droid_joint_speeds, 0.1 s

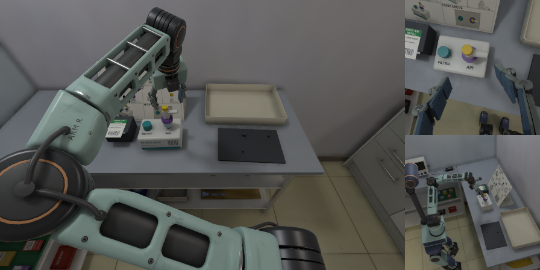R joints -86 66 -105 103 -100 -84 131, 508 268 289, 33 17 -93, 46 -89 1, 80. Torso joints 406. Head 1 49. Camera -2 137 690, 66 1 -75, 2 -100 0

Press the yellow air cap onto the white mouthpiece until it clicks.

done
